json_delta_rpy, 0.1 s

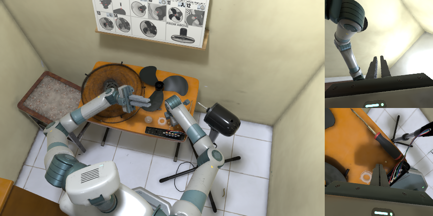R 620 52 673, -1 0 -100, -66 -75 0, 1. L 523 138 1033, 0 -86 50, 50 44 75, 12. Base. Camera 29 -257 2259, 37 23 -90, 48 -88 -3

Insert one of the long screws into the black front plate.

{"right": {"grip": 0.03}}
